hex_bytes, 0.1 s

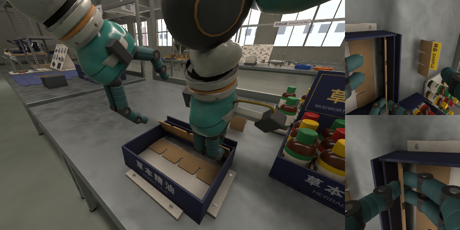R 89 180 222, 27 90 33, -56 43 -71, 0, tips 0 -8 145, 12 6 146, -12 6 146. L -45 94 281, 43 73 53, 46 -68 57, 91, tips 0 54 146, 12 -53 147, -12 -53 147. Base. Head 6 27. Camera 251, 0 45 89, 100 0 0

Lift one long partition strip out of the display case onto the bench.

8087BA7A271D8017FEFFC800800800800800800800800800800800800800800800481800800800800800800800800800800800800800800
